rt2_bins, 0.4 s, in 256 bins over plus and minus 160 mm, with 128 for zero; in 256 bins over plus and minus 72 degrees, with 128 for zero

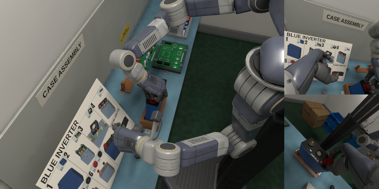R 362 54 201, 1 0 -100, -97 -25 -1, 19, tips 15 30 124, 24 65 125, 7 64 125, -10 40 64, -21 39 58. L 406 235 251, 20 -74 -64, -96 -26 0, 32, tips 15 -14 124, 15 -79 126, 6 -44 74, -10 -40 66, -22 -39 60. Base. Camera 253 622 950, 16 -59 -79, -96 -29 2

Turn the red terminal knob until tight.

0 128 127 128 129 128 47 244 128 131 127 128 127 128 128 127 128 128 128 124 128 129 126 128 128 128 128 128 128 169 128 128 128 128 128 128 128 128 128 128 128 128 128 128 128 128 128 128
